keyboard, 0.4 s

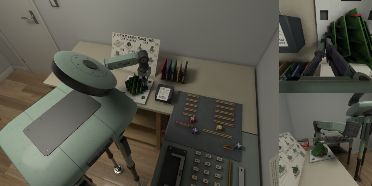R -42 1002 917, 0 100 0, -94 0 33, 2. Base. Camera 1097, -7 77 63, 100 9 0

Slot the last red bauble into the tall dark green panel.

> f5 z15
